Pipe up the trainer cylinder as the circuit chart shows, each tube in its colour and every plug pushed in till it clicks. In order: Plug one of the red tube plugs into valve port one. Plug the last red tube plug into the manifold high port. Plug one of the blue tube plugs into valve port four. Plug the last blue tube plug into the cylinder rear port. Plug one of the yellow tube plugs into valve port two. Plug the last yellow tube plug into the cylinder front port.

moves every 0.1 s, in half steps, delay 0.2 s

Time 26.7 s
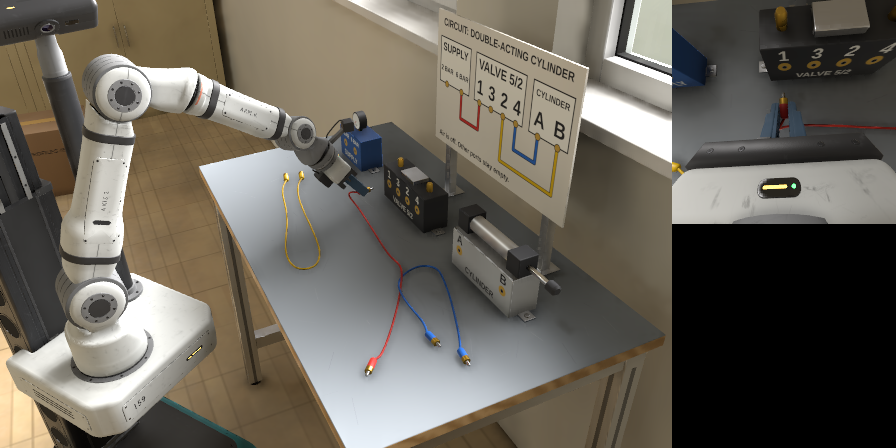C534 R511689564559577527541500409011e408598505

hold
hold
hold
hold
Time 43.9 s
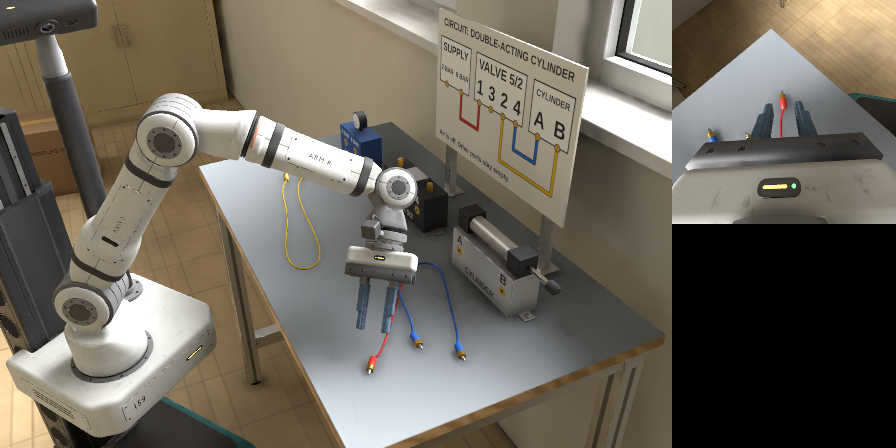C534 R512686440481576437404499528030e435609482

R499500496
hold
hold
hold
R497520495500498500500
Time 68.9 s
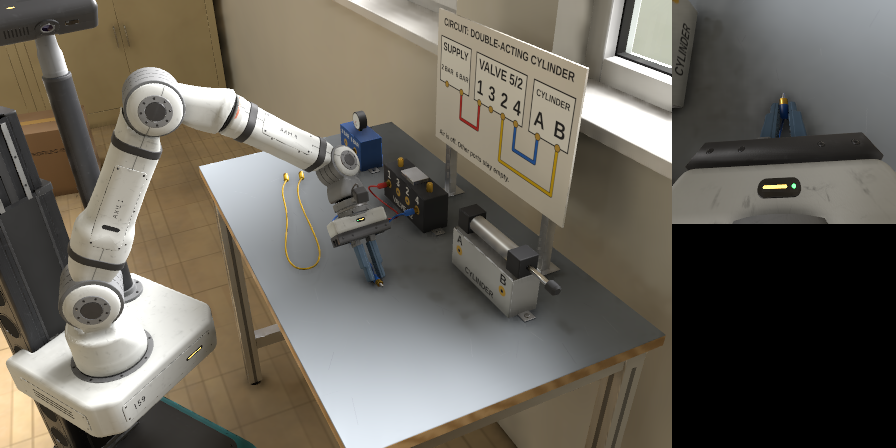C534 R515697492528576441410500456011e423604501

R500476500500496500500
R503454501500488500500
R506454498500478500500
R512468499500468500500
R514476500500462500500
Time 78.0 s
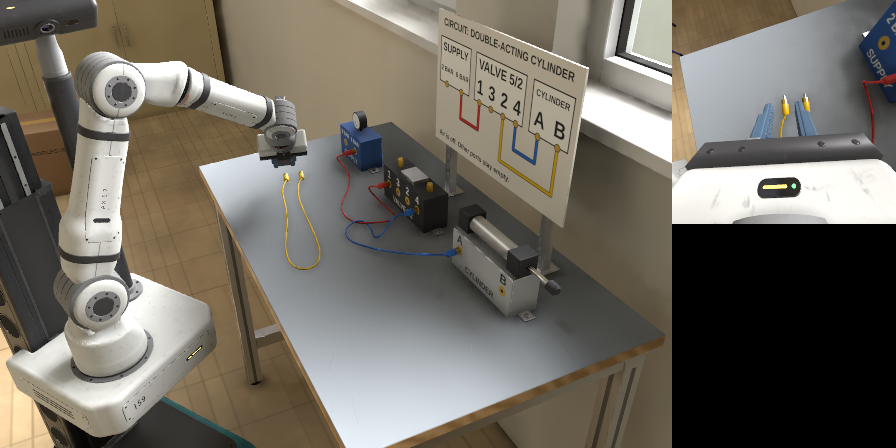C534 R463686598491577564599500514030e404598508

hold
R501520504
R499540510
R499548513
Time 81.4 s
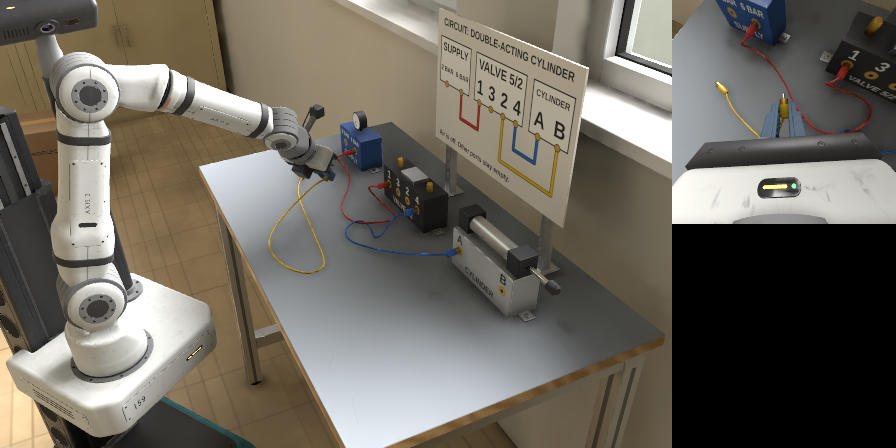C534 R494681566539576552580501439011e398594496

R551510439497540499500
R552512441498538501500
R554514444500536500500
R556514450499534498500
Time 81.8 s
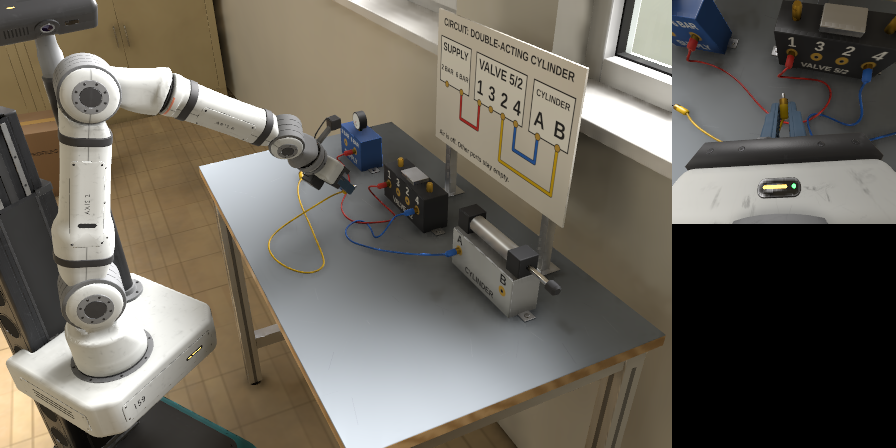C534 R505683553552577538559500419011e400595496

R553516464500524500500
R549518479500514500500
R538516491
R524510503
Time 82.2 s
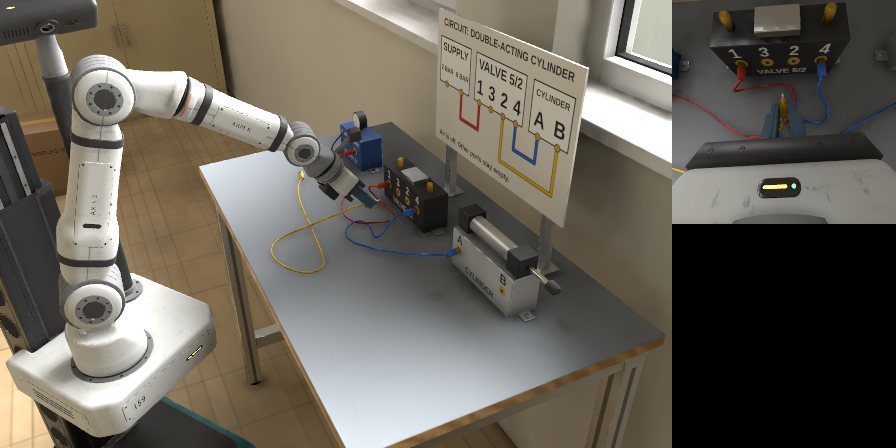C534 R518687544558577526541500409011e408597498

R511504505
hold
hold
R500500500500502500500
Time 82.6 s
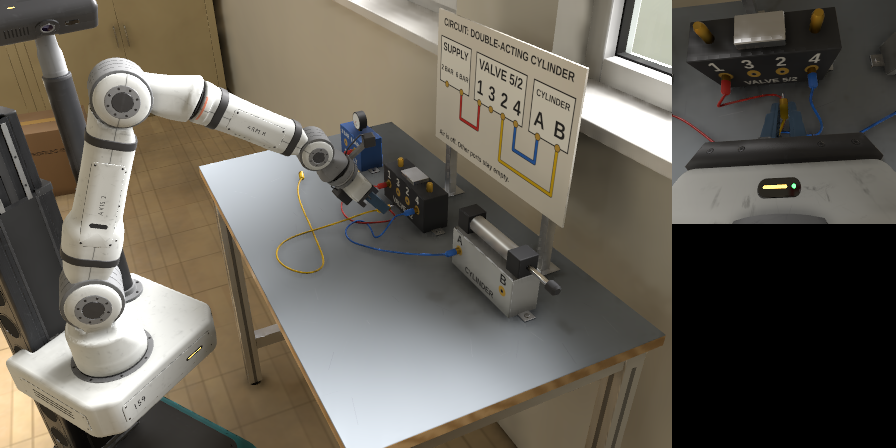C534 R521688544559577526540500408011e411598499

hold
R500500500500500500500
hold
hold
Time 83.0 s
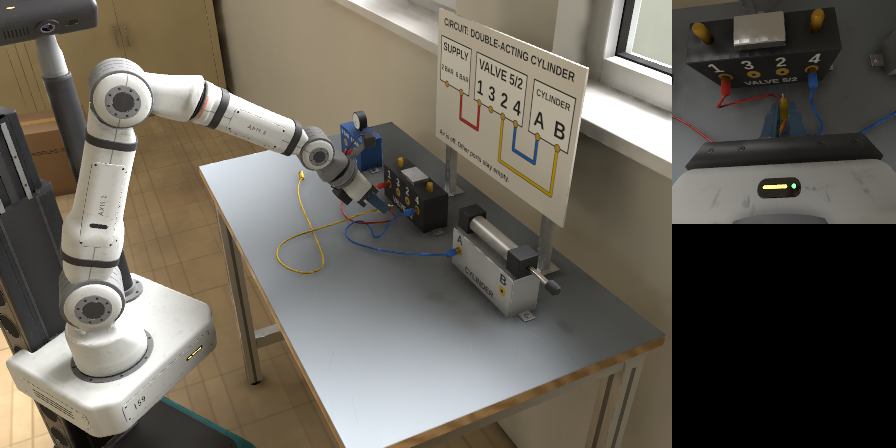C534 R521688544559577525539500408011e411598499

R517496508
R535494513
R539496515
R529496511
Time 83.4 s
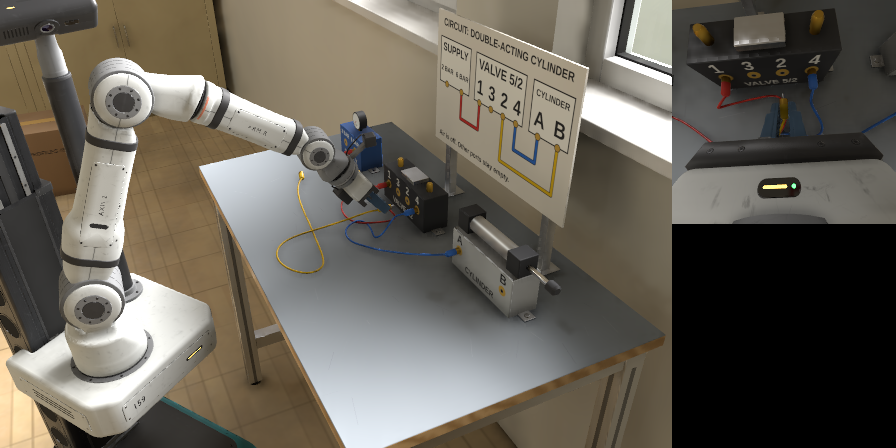C534 R524688545559577525540500408011e414599500

R521496510
R517498508
R516500506
R517500508
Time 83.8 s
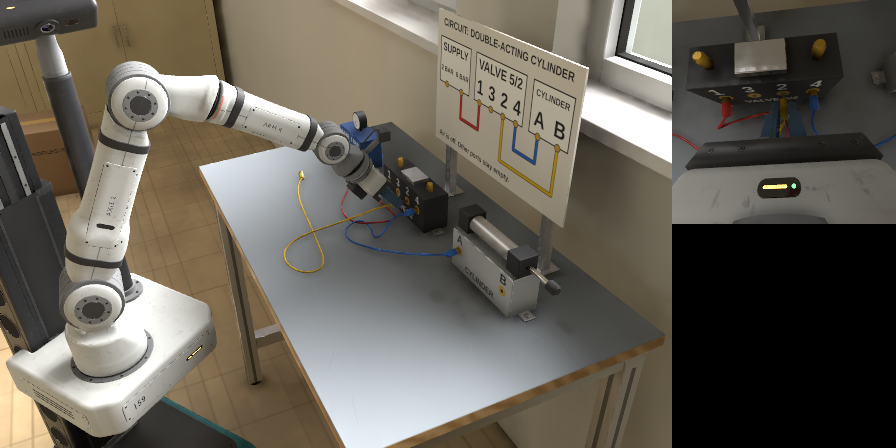C534 R530687547559577525539500408011e418601502

R520500508
R521500510
hold
hold
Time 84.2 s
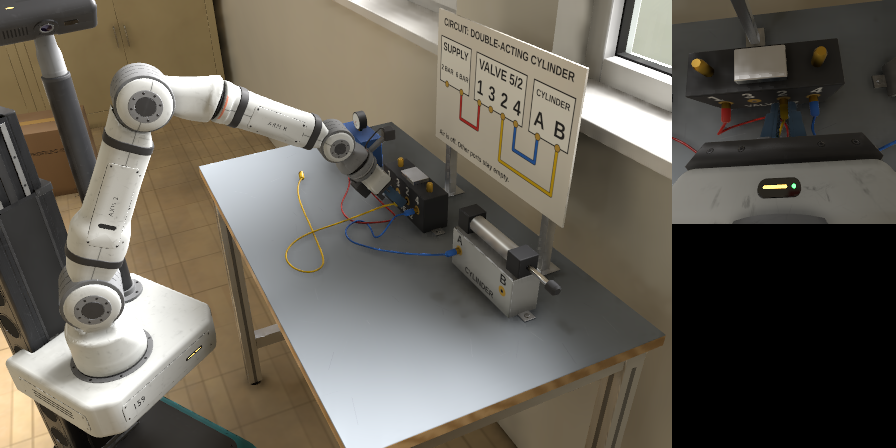C534 R531687548558578525539500408011e419602502

R507500503
R500500500
R497500499
hold
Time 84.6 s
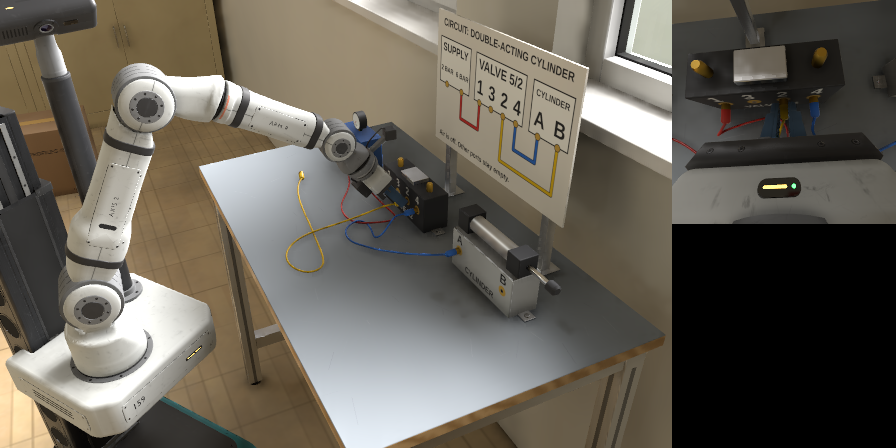C534 R531687548558577525540500408011e419602502

hold
R497498499500500500519
hold
hold
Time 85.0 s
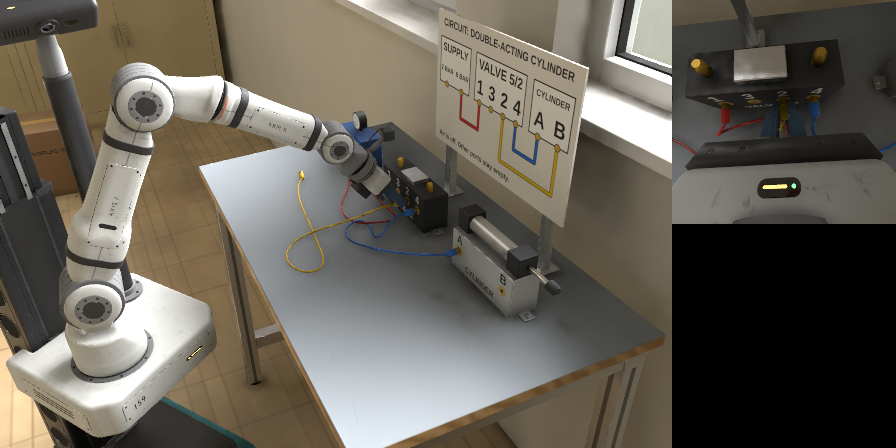C534 R531687548559577525539500408011e418602502

R500500500
hold
hold
hold
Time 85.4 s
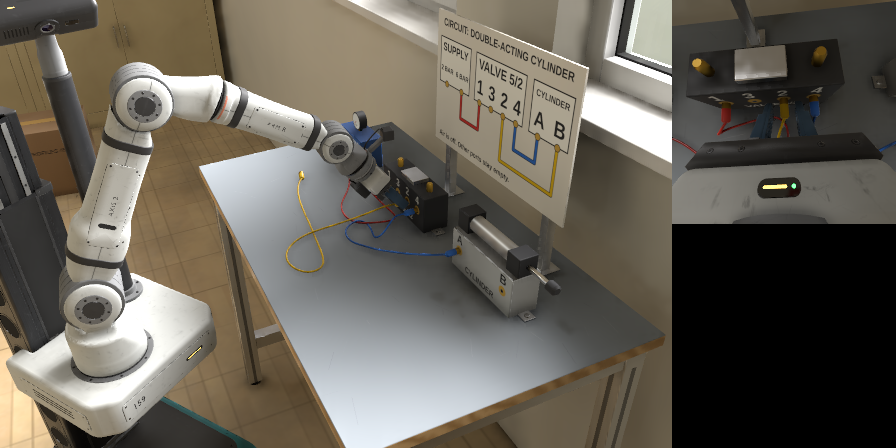C534 R531687548559577525539500408030e418601502

hold
R487478495
R471456496500498500500
R451442509500490500500
R440450529500482500500
R439464539500472500500
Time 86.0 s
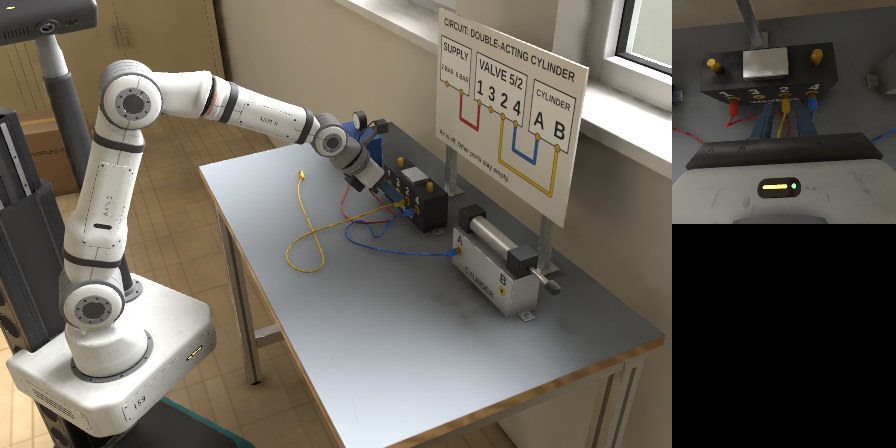C534 R524678549558577528544500410030e411598499

R447480543502466499500
R455490547502464499500
R456494549500462500500
R458498548500462500500
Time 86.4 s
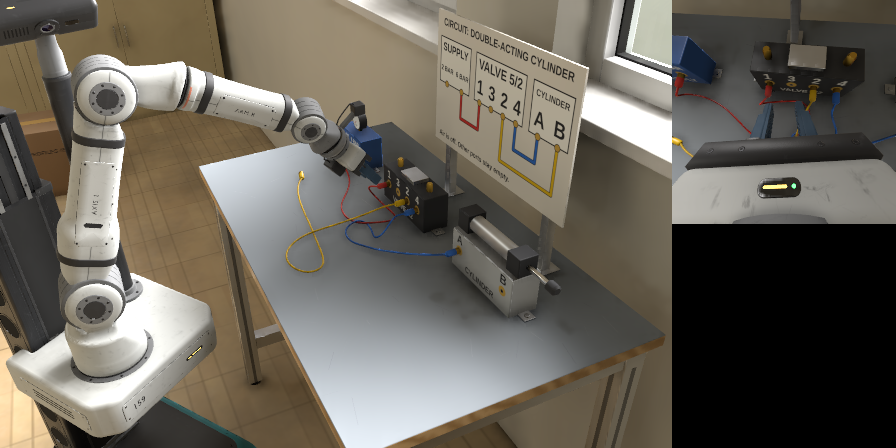C534 R513674557551576540562500421030e404596498

R458500548502464499500
R456504549502464499500
R456506549503462501500
R458508548501462502500
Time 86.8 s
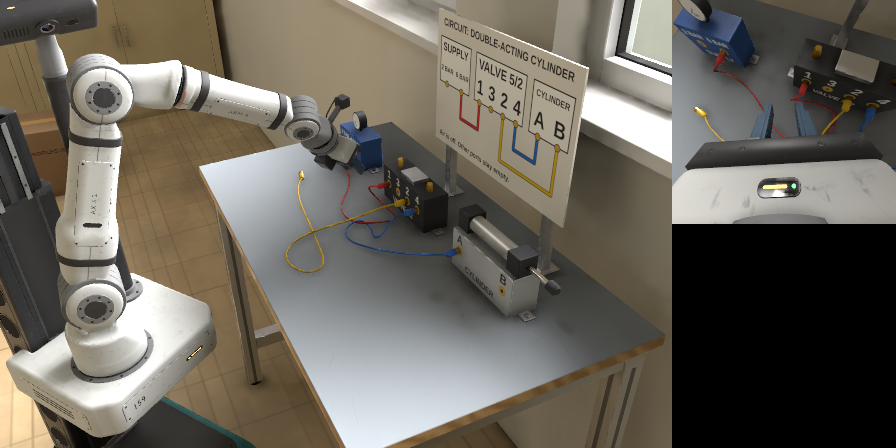C534 R503675569537575554583500444030e403596498

R456508546500464500500
R454512546502464499500
R455514545503464501500
R457514543503464501500
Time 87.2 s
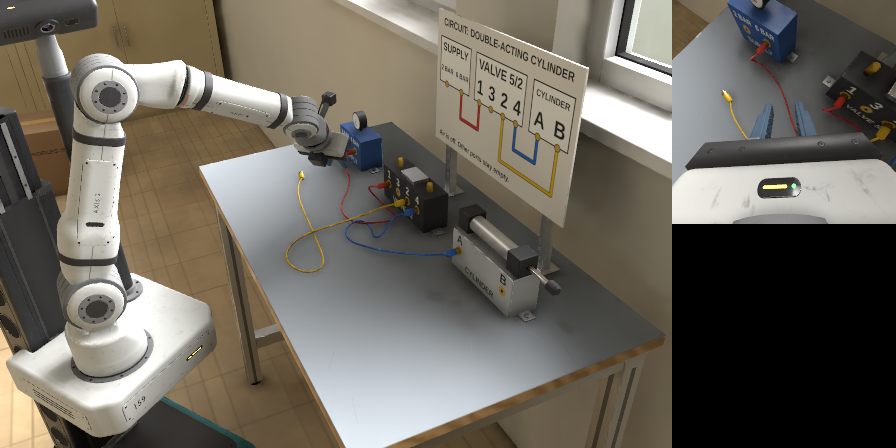C534 R494677578524575562594500465030e405596500

R455514545502462499500
R455516545500462500500
R456516542501464502500
R458518541501468502500
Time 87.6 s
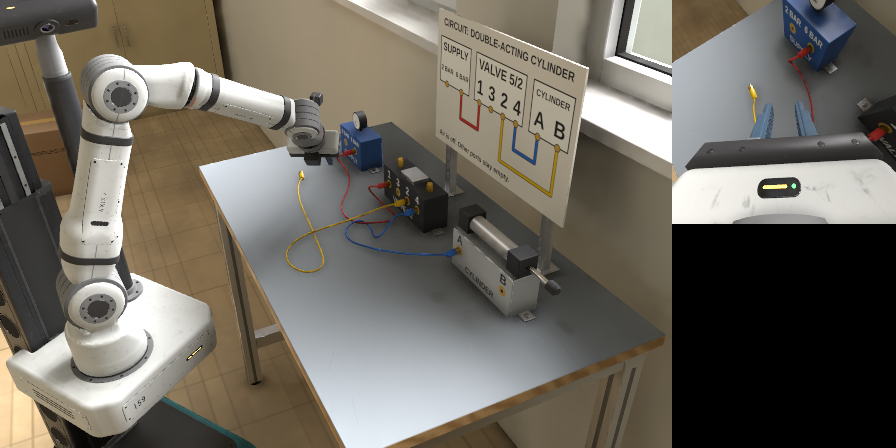C534 R485680587506575566600500491030e408598504

R461516538502472499500
R462518537502480499500
R467516534501488502500
R476512526501494502500
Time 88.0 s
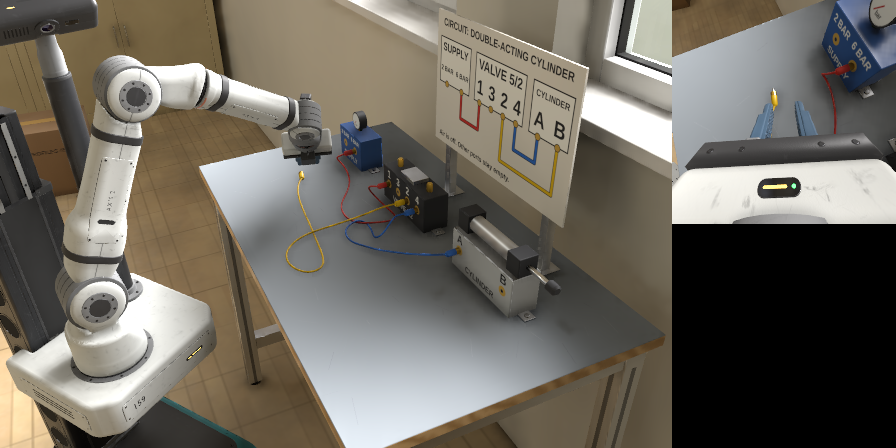C534 R475684596492574567599500513030e411600509

R485508517500498500500
hold
R497500502
hold
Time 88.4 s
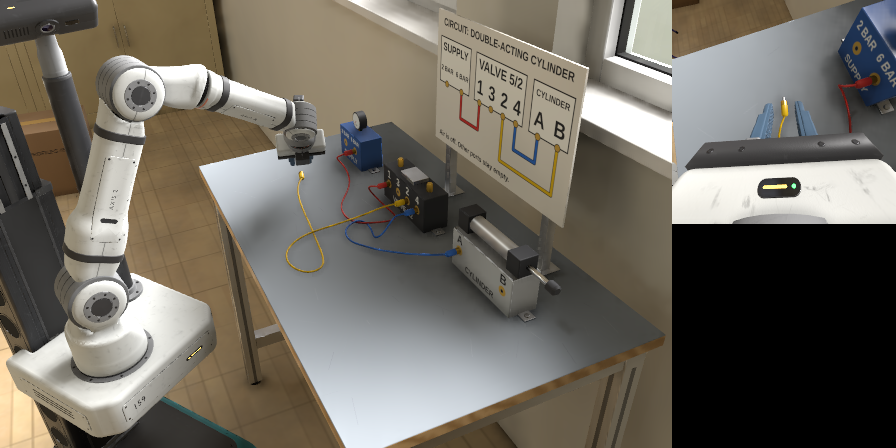C534 R472686600490574566599500515030e411600511

R498500501
hold
R500500500
hold
hold
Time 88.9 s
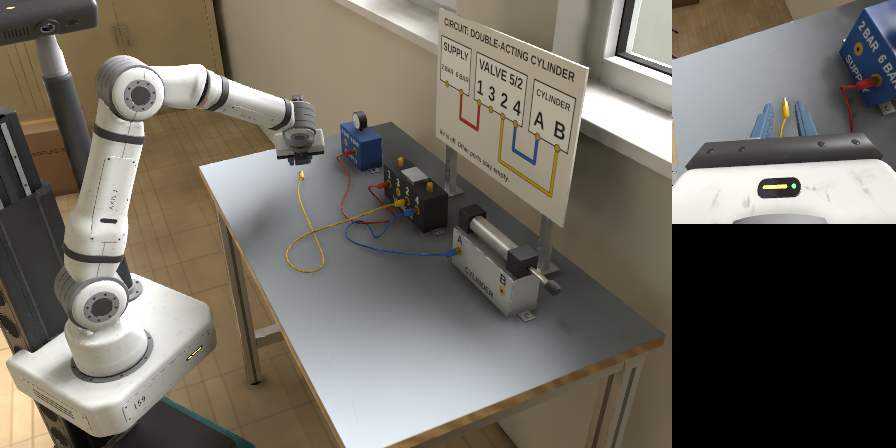C534 R472686600490574567599500515030e411600511

R501520504
R499540510
R501546512
R501538509
R499530506
R498520504
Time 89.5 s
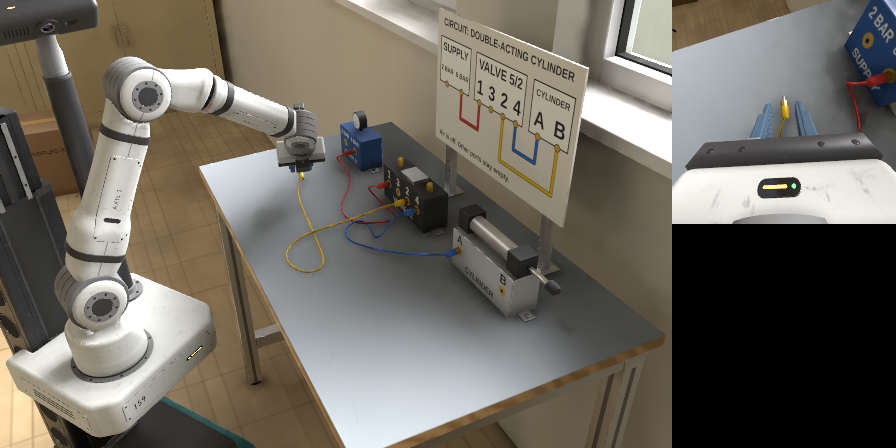C534 R472693602490574566599500515030e414603514

R498510501
hold
hold
R500498500500500500470
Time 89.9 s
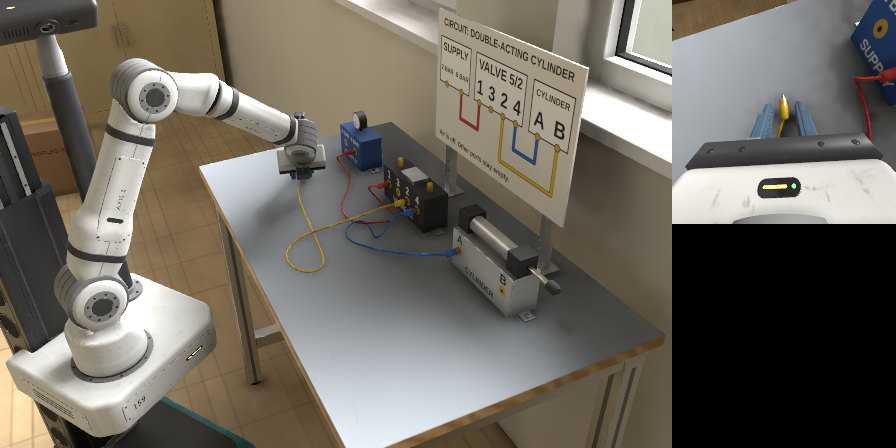C534 R472697602490574566599500515030e415604515

hold
hold
R500500500
hold
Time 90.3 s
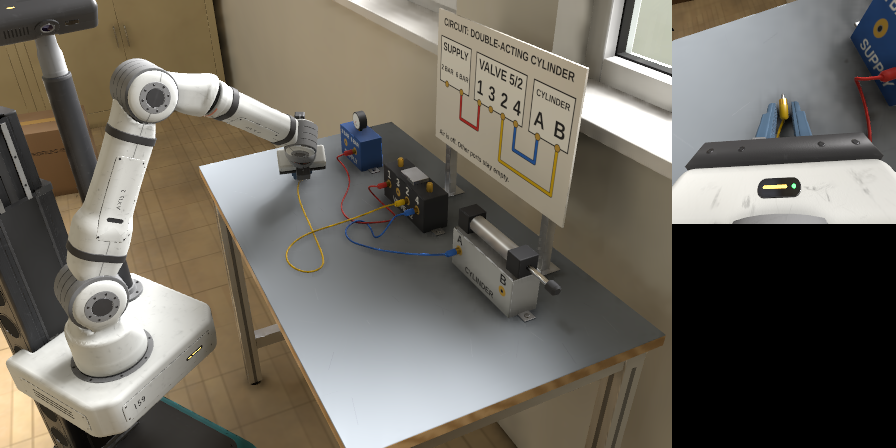C534 R472697602490574566599500515012e415604515

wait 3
R502472496
R507446486500502500500
R521440457500506500500
R538450428500510500500
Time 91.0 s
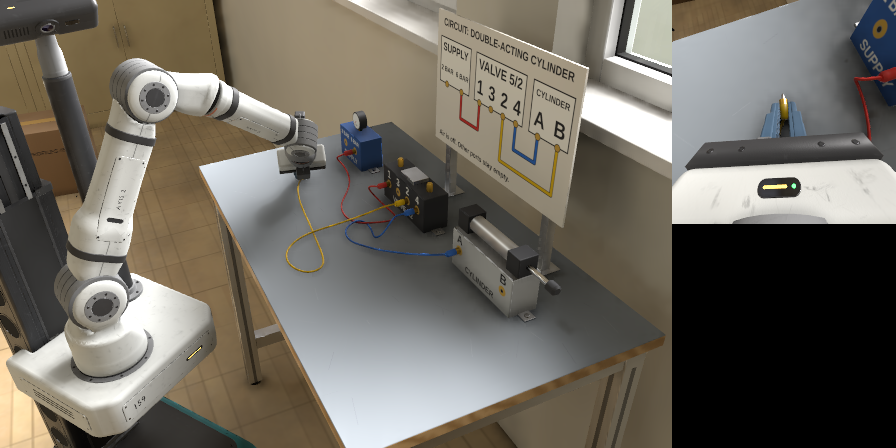C534 R472693602490574567599500514011e413602513

R549464412500516500500
R552474405500524500500
R553484404500528500500
R555490403500528500500
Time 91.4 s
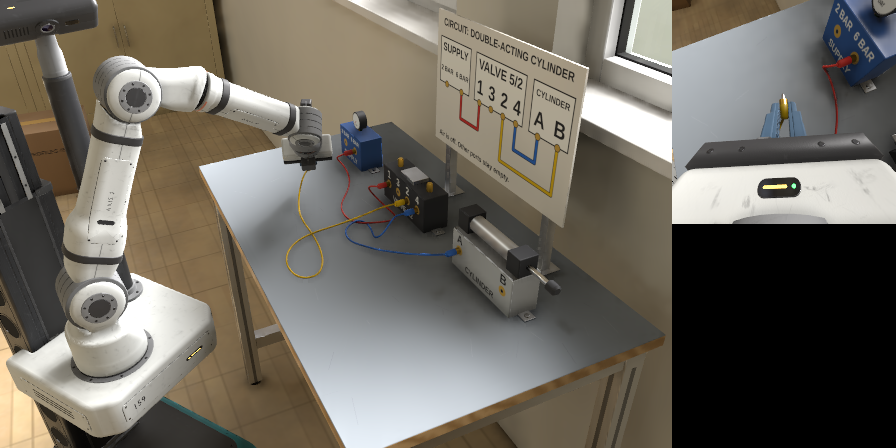C534 R481684586497574567600500505011e410598503

R555494403498530501500
R557494402498530501500
R554496401499530498500
R554498401499530498500
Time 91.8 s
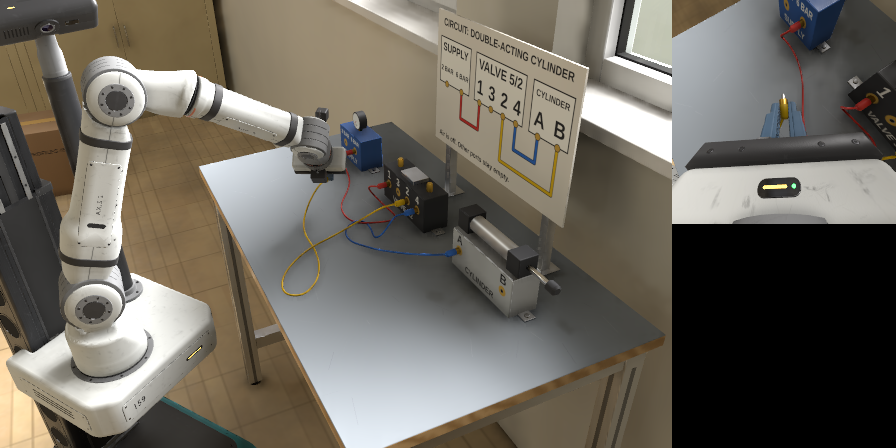C534 R493681565511574567599501483011e408597496

R554498401500530500500
R556500400498530501500
R557502402497530499500
R556500400499530498500
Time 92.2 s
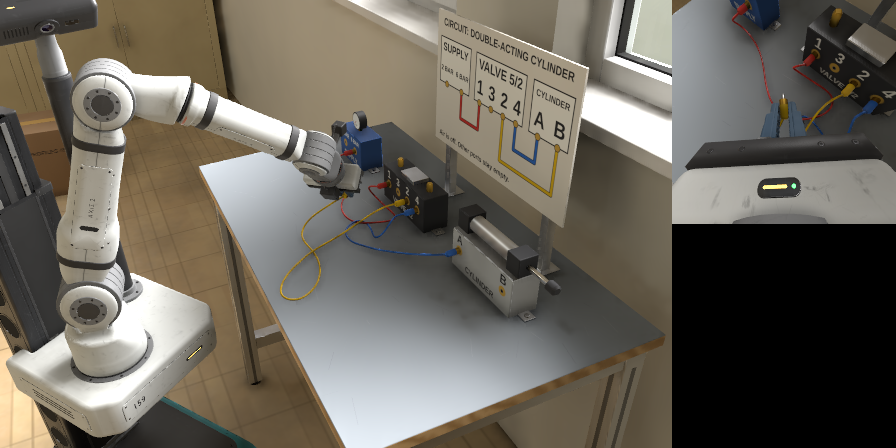C534 R505681544525574563592501462011e408596491

R556500400500530500500
R556502400500532500500
R554504401500532500500
R553504399500530500500
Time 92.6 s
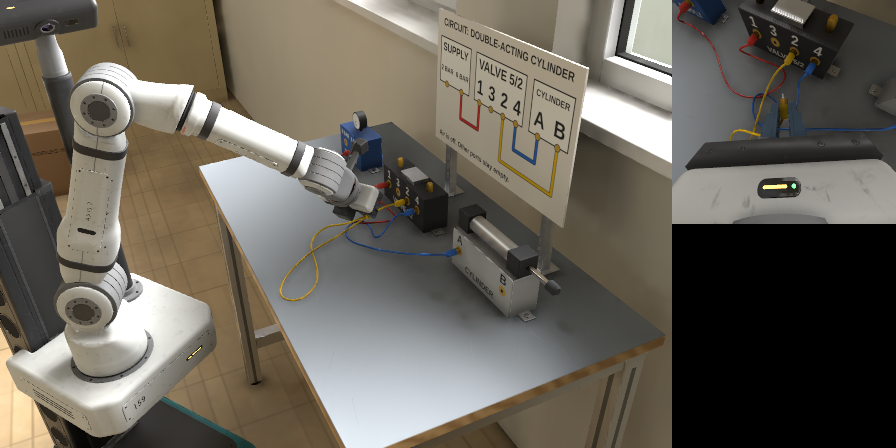C534 R517681522538574555582501442011e410597486

R554506398497530499500
R554508398497530499500
R554506398500530500500
R554506398500530500500
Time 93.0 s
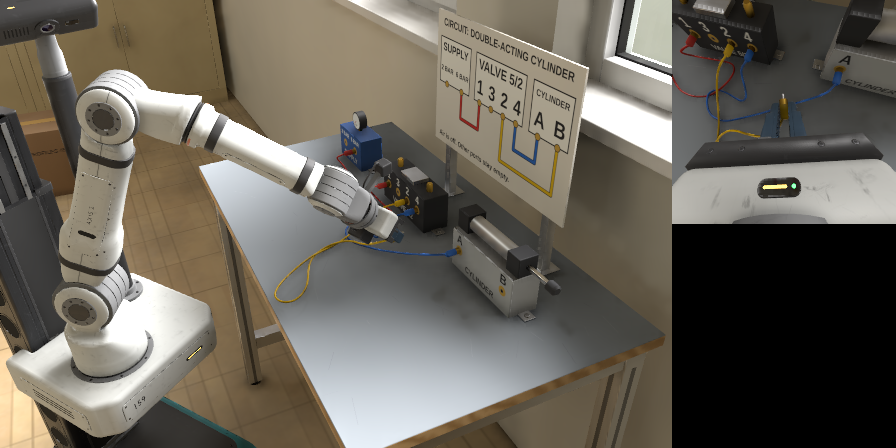C534 R528682500550574545567500426011e416599481

R556508400499530498500
R555510403499528498500
R556512412500522500500
R554512423500516500500
